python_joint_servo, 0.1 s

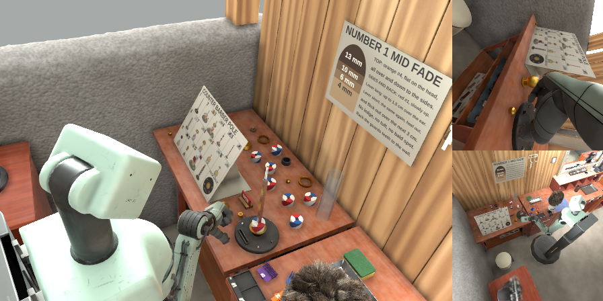R joints -39 3 137 -13 -91 -39, 483 244 811, 51 -29 -81, 50 87 0, 18, tips 22 31 129, 23 82 131, 7 53 89, -13 48 79. Torso joints 464. Base. Camera -22 -377 1836, 47 61 -64, 81 -58 5
arm.servo_j([-0.685, 0.048, 2.386, -0.219, -1.587, -0.685])
arm.gripper.move(0.018)
arm.move_thumb(0.022, 0.031, 0.129)
arm.move_index(0.023, 0.082, 0.131)
arm.move_middle(0.007, 0.053, 0.089)
arm.move_ring(-0.013, 0.048, 0.079)
torso.move(0.464)
base.move(0.000, 0.000, 0.000)

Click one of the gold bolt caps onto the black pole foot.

arm.servo_j([-0.530, 0.132, 2.342, 0.045, -1.738, -0.639])
arm.move_thumb(0.022, 0.030, 0.129)
arm.move_ring(-0.013, 0.049, 0.079)
